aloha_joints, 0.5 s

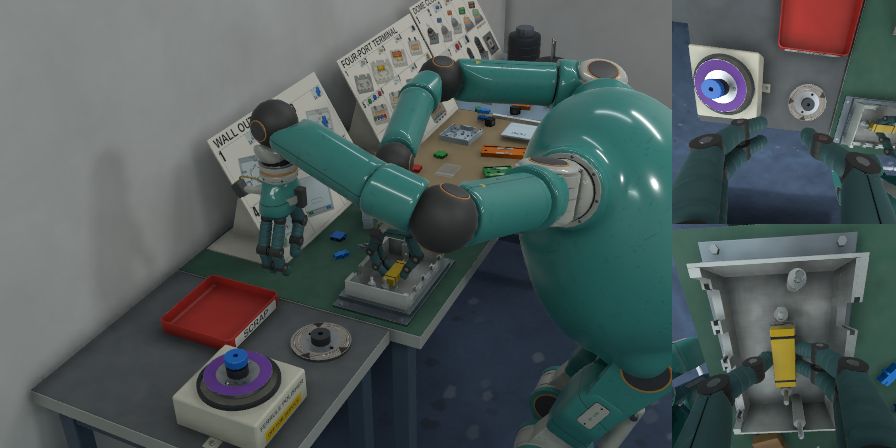R joints 122 9 -85 82 99 -79 102, 357 185 35, 0 0 -100, 100 -6 0, 20, tips 0 -19 146, 12 18 147, -12 18 147. L joints 112 105 -74 95 -72 103 -73, 427 477 222, 0 0 -100, 0 -100 0, 36, tips 0 27 146, 12 -26 147, -12 -26 147. Torso joints 425. Base. Camera -175 1494 955, 39 -78 -50, -91 -42 -5
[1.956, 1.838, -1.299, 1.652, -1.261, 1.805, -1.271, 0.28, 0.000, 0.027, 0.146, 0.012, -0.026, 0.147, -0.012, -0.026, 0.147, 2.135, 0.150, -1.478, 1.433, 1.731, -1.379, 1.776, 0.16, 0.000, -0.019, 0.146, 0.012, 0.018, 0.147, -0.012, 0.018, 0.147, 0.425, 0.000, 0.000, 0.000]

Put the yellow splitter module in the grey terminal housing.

[1.956, 1.838, -1.299, 1.652, -1.261, 1.805, -1.271, 0.29, 0.000, 0.027, 0.146, 0.012, -0.026, 0.147, -0.012, -0.026, 0.147, 2.122, 0.143, -1.488, 1.431, 1.719, -1.369, 1.777, 0.04, 0.000, -0.010, 0.143, 0.012, 0.012, 0.145, -0.012, 0.012, 0.145, 0.425, 0.000, 0.000, 0.000]
